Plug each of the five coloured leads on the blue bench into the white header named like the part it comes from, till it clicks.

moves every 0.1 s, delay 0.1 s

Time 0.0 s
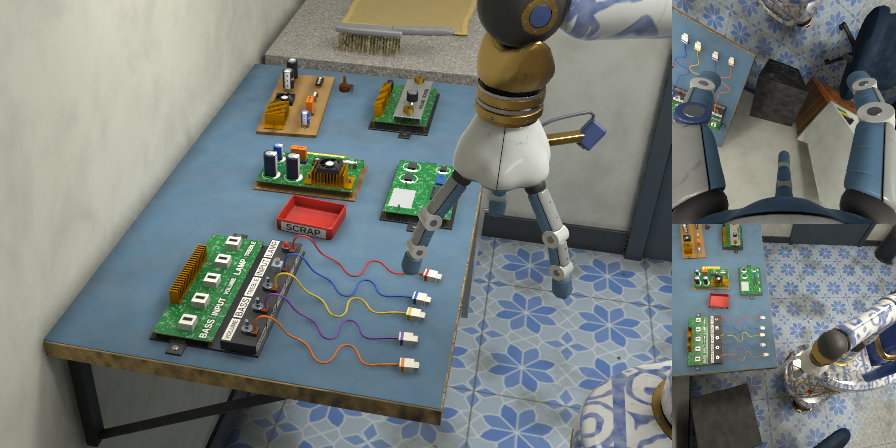C534 R541623426499600500476500403142t500418647i571541647m429541647e619576443

hold
R500497500
R500490500e500491500
R500482500e500482500
R500478500e500478500
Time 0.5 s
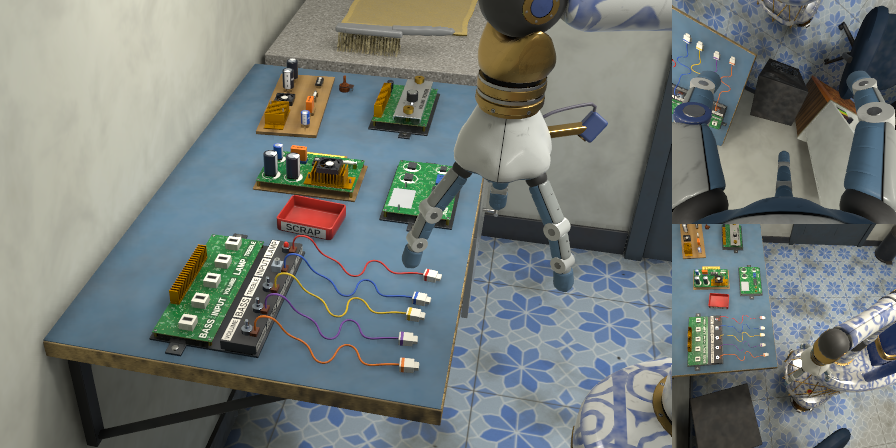C534 R541620426499600500476500403142t500418647i571541647m429541647e619575443

R500479500e500479500
R500483500e501480500
R500491500e501488500
R500498500
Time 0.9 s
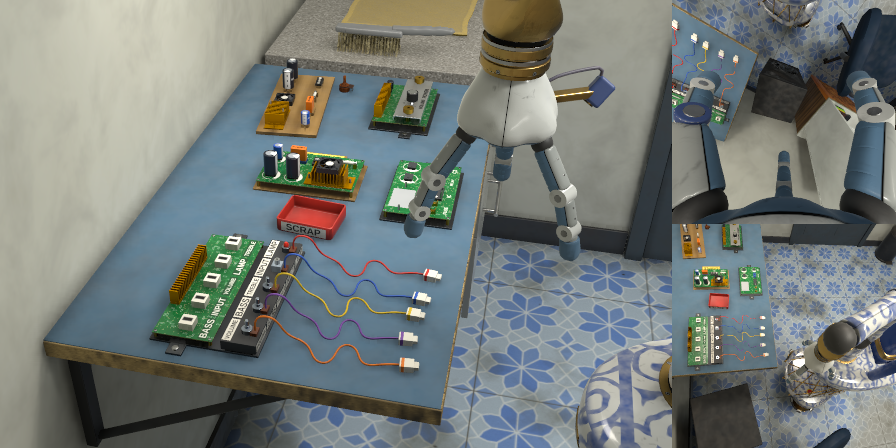C534 R541611426499600500476500403142t500418647i571541647m429541647e619566443

hold
hold
hold
B502498500
B508492500
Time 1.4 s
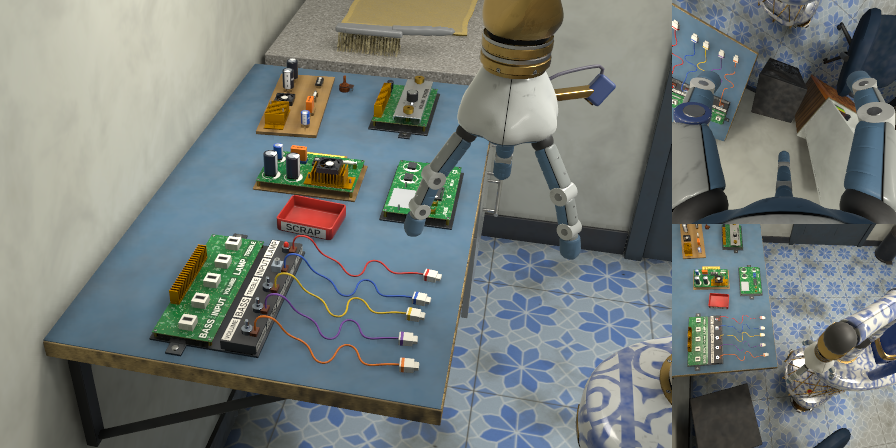C534 R541612426499600500476500403142t500418647i571541647m429541647e619565443

B517481501
B526471501
B533463501
B536459502
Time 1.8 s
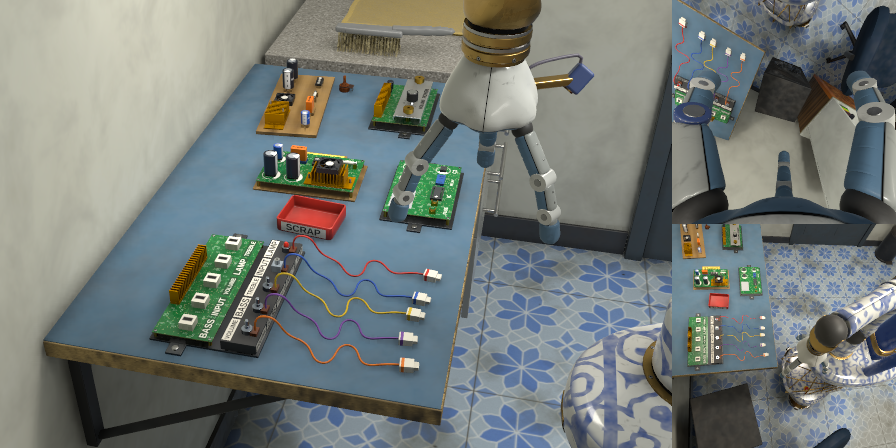C534 R537612434499600500476500403142t500418647i571541647m429541647e614565452

B538458502
B536460501
B532464501
B525472501
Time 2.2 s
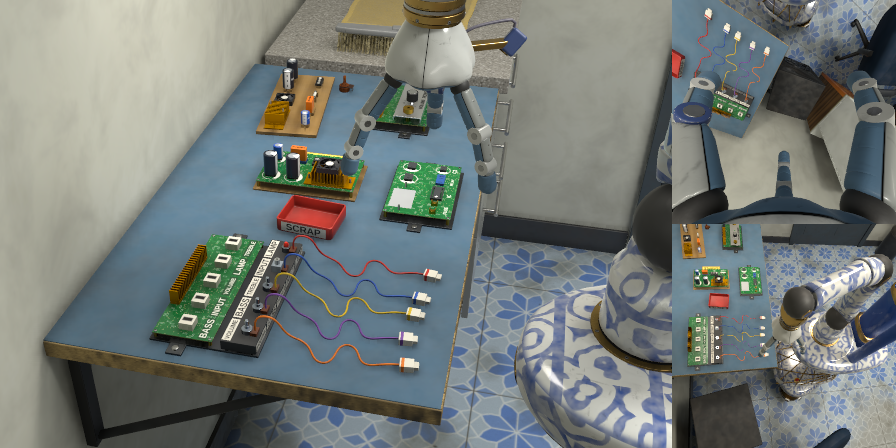C534 R525612456499600500476500403142t500418647i571541647m429541647e603565474

B517482501
B507493500
hold
hold
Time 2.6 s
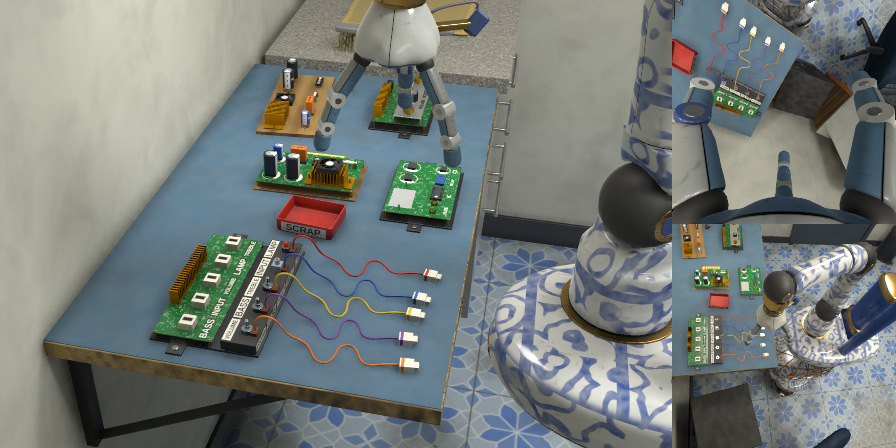C534 R519612466500600499477499403142t500418647i571541647m429541647e597565484

hold
hold
R500503501501502499500t500505500i495497500m505497500
R499508502502504497500t500511500i491495500m509495500
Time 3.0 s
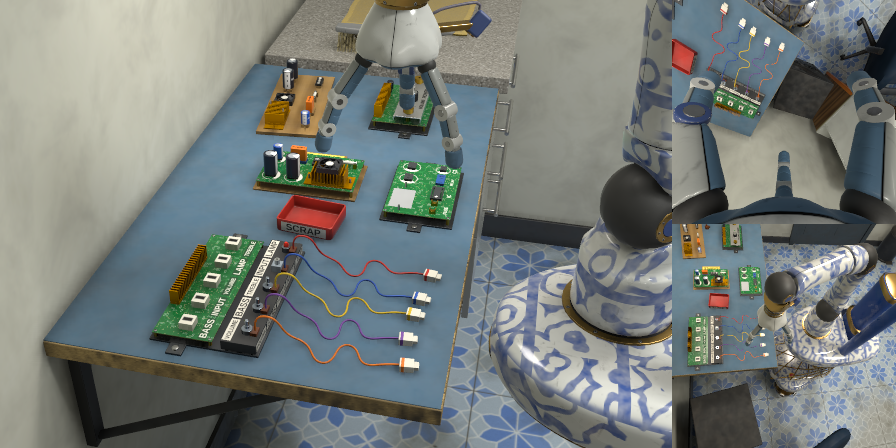C534 R520612466499600500477500403142t500418647i571541647m429541647e597565484

R498513505503507495500t500512500i490494500m510494500
R498518507504510493500t500510500i491495500m509495500
R498522507505512492500t500507500i491495500m509495500
R497524508506514492500t500505500i491495500m509495500
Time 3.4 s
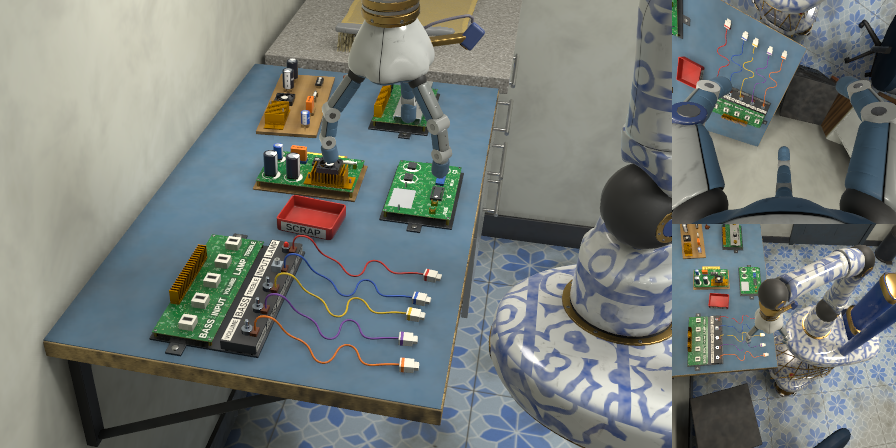C534 R519617468507600504467506406123t500431647i560535647m440535647e593565482

R497525509506514491500t500505500i491495500m509495500
R498525509505514491500t500506500i491495500m509495500
R497525509505514491500t500507500i491495500m509495500
R497525508506514491500t500508500i491494500m509494500
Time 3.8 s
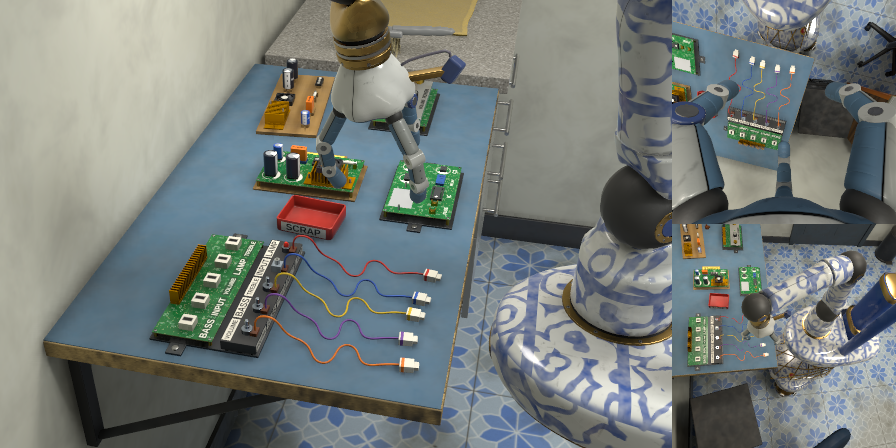C534 R518627471520598509451518414105t500437647i551530647m449530647e584567480

R497525508506514491500t500508500i490494500m510494500
R498525509506514491500t500508500i490494500m510494500
R498525509505514491500t500508500i490494500m510494500
R497526509505514491500t500508500i489494500m511494500
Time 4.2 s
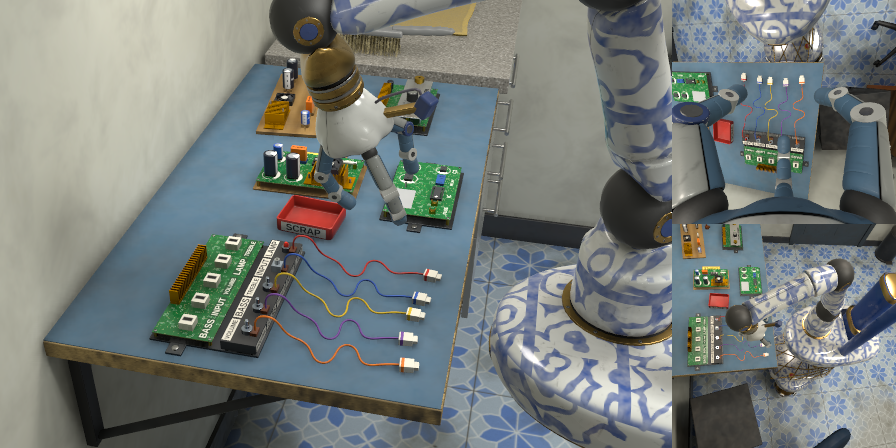C534 R518639475538592511436534431079t500447647i539522647m461522647e574570477

R497525509506513491500t500510500i489494500m511494500
R497525509506514491500t500512499i489494499m511494499
R498526509506514491500t500512499i489494499m511494499
R498527510506514491500t500513500i495497500m505497500
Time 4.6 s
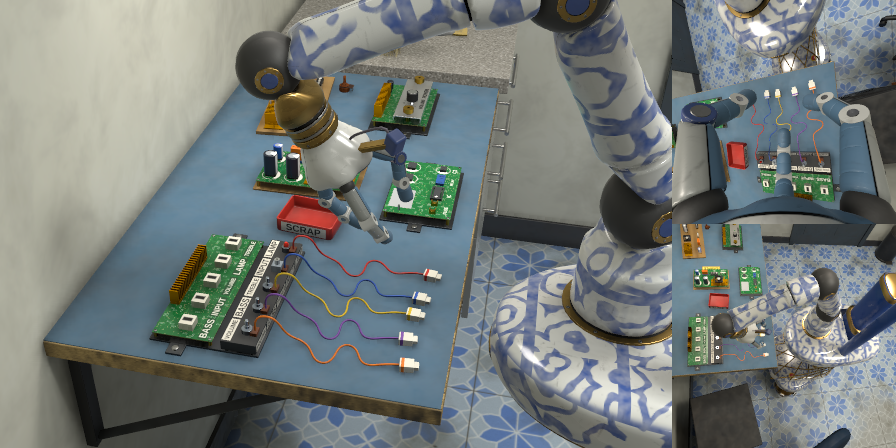C534 R517649478551586509430547447056t500457647i528516647m472516647e562576476

R497527509505514492500t500512500i496497500m504498500
R497528509505514491500t500511500i498499500m502499500
R498529508505513491500t500503498i492496497m508496497
R498531508506513491500t500513494i479488489m521488489
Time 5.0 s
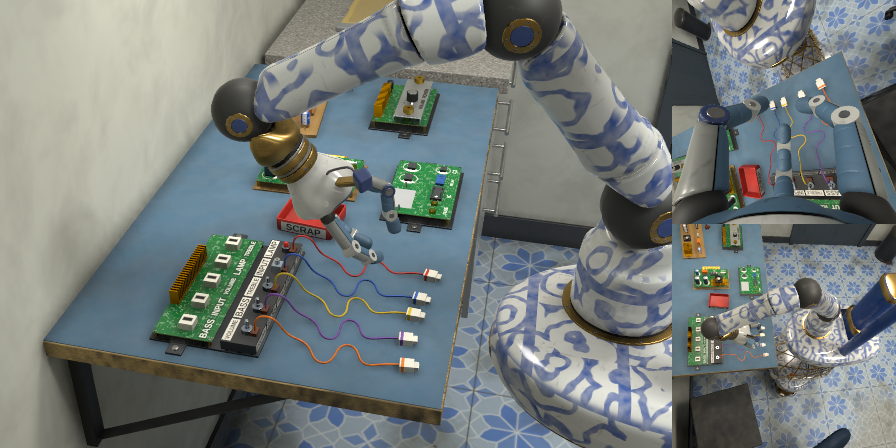C534 R516663483565576502428563470033t500474647i520512647m479512647e549584476

R499532507506514491500t500501500i499500500m501500500
R498533507506514492500t500510498i492495496m508495496e475528501
R498534507505514492500t500494504i511506506m489506506e476530502
R499534506505514492500t500498502
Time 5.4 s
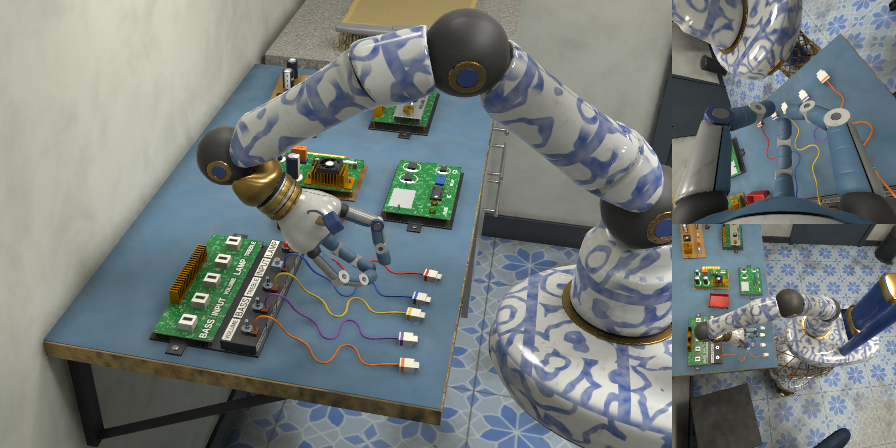C534 R515675486574567495433573488013t500480644i510506642m490506642e537596476

R499532506505513492500
R500528506505511493500
R500520504503508495500i502501500
R500513503502505497500
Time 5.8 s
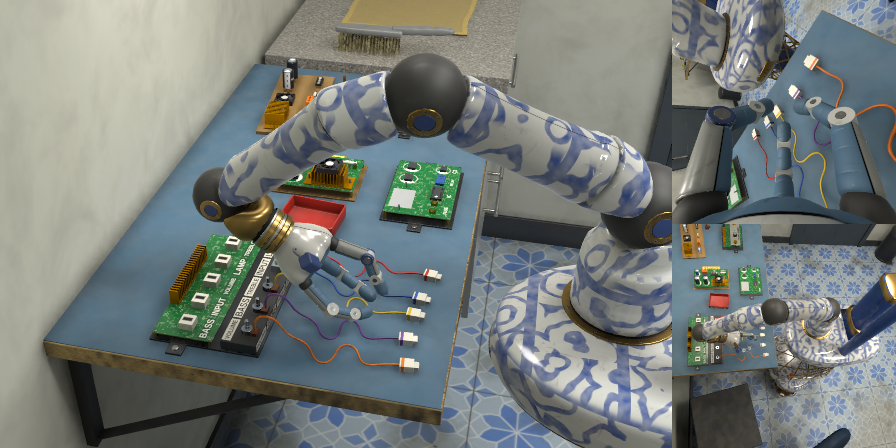C534 R515691488581556483444583509027t500478646i518510647m482511647e528609479

R500507501
R500502500
hold
hold
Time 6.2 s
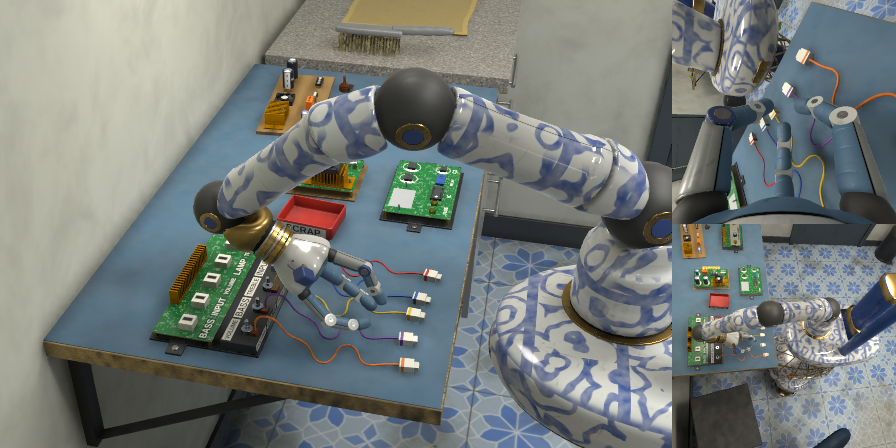C534 R515694489582554480447584512028t500478647i519511647m481511647e526613480

R505502498
R511504496500498500500
R518506493500496500500
R522509491500494500500
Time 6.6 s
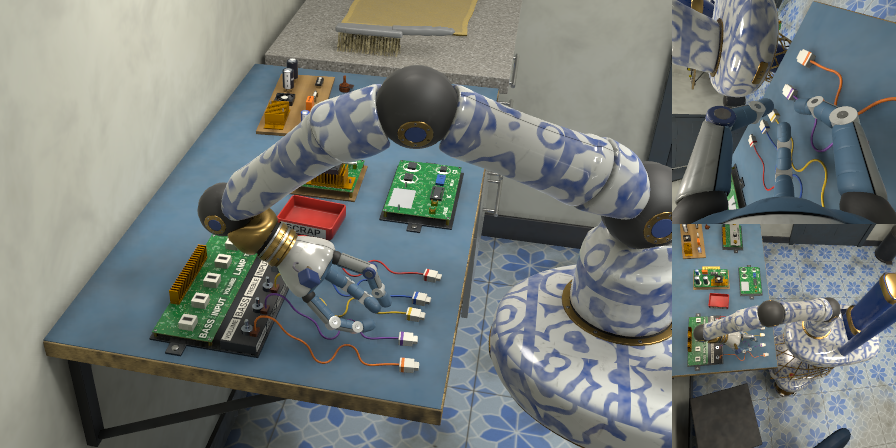C534 R517695488582554481447584512028t500478647i519511647m481511647e527612480

R521510492501494500500
R517511493501496500500
R510510496500498501500
R504509499
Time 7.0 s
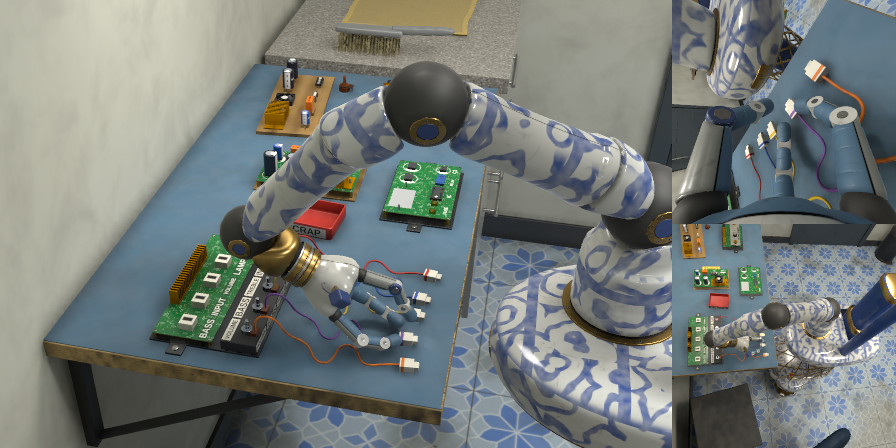C534 R526700485583554488446584509028t500478647i519511647m481511647e529609475

R500506500
hold
Ri500503501m499503500
Ri500504501m499504500
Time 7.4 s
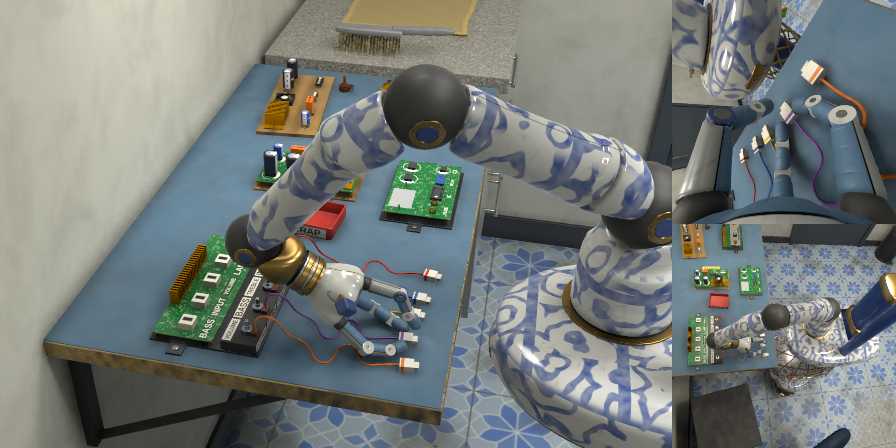C534 R527702484583555488446583508026t500478647i519508646m481508646e528610475

Rt500503500i498502501m503502500
R500500500t500505500i496501501m504501501
R499500500t500505500
Rt500505500i495500500m505500500
Rt500505500i494499500m505499500
Rt500505500i497500500m503500500
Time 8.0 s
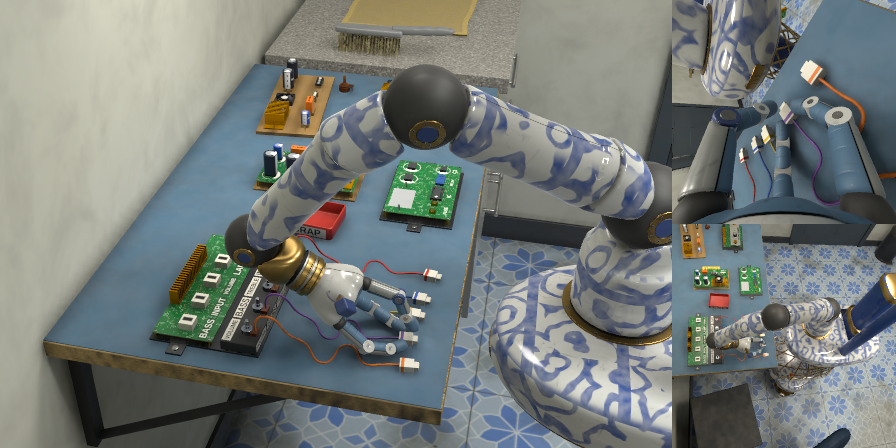C534 R526702484583555488445583508019t500483647i516507647m484508647e528610475

Rt500505500i499501500m501501500
R501499500t500505500
Rt500505500i499502499
Rt500505500
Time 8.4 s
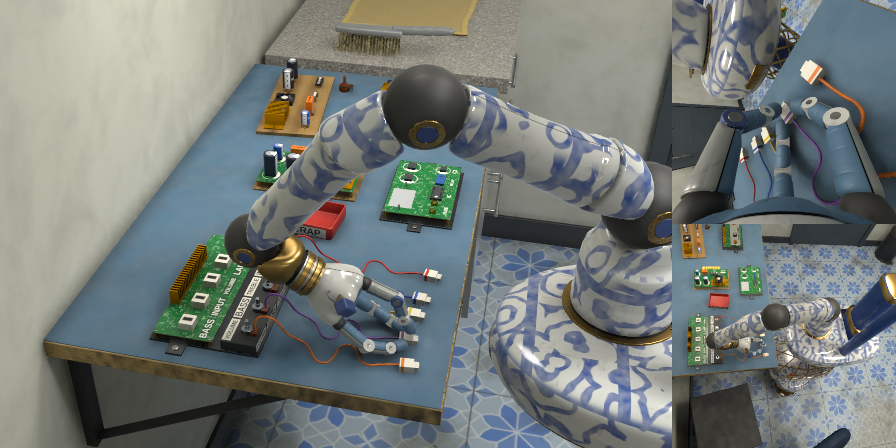C534 R526702484583555488445583508015t500489647i516507647m484507647e529610475

Rt500505500
Rt500502499i494498498m506498498
Rt500501498m507497497
Rt500501498i492497497m508497497
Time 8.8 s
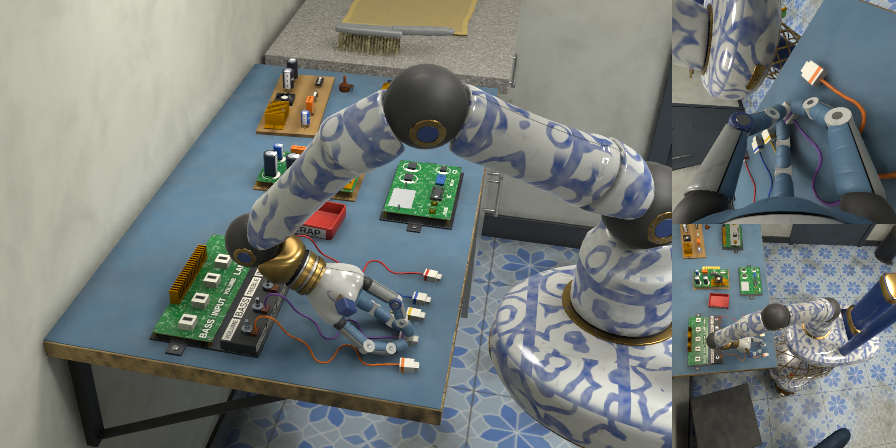C534 R526702484583555488445583508011t500495647i516508647m484508647e529609475

Rt500501499i493497498
Rt500498500i494498498m506499498
Rt500494501i496500499m504500499
Rt500491502i497501500m503500500
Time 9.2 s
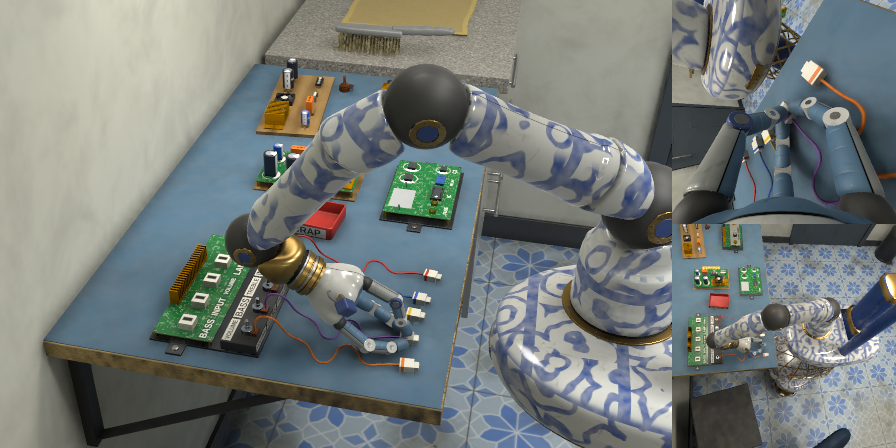C534 R526702484583555488445583508009t500495645i515506647m485506647e529610475

Ri496501500
Rm505500499
Ri495500498
Rt500502500i494499498m506499498
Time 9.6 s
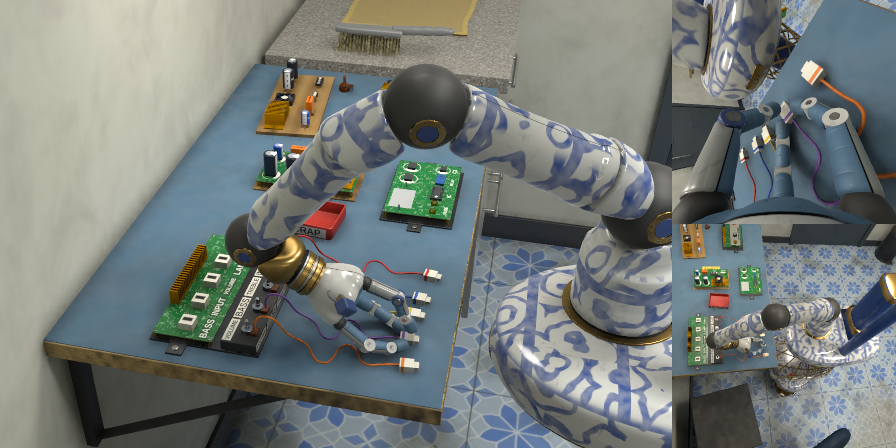C534 R526702484583555488445583508016t500487647i515507648m484507648e529610475

R500498500t500501500m506499498
R500497500i493499498m507499498
R500495500i492498498m508498498
R500492500i491498497m509498497
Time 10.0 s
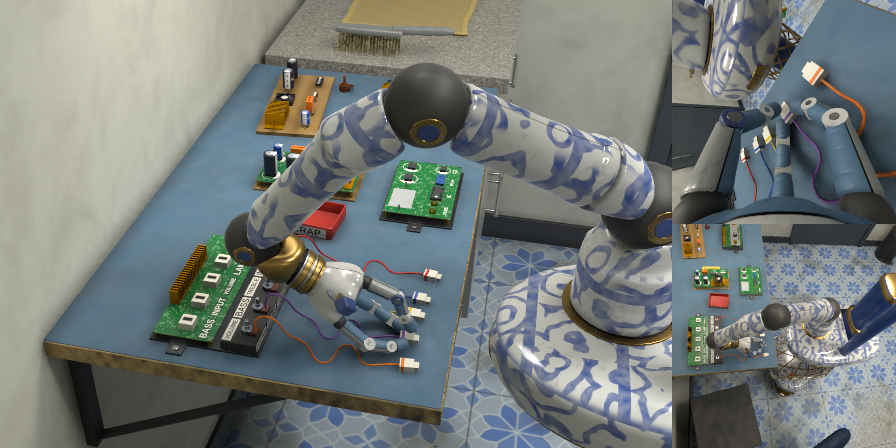C534 R526702484583555488445583508014t500488647i515507648m485507648e529609475

R500491500m510498497
R500491500i490498496m510498496
R500492500i489498496m511498496
R500494500m512498495
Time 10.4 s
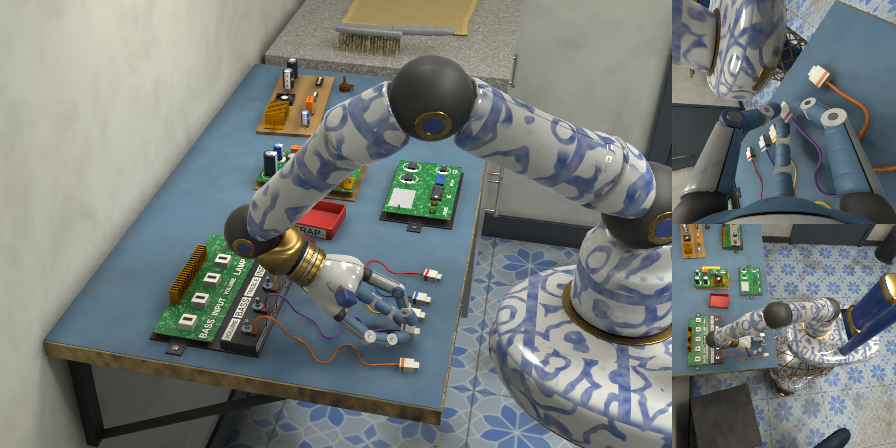C534 R526698484583555488445583508014t500488647i515507648m485507648e530607475

R500496501i488498495
Ri487498495m513498495
Ri487498494m514498494
Ri486498494
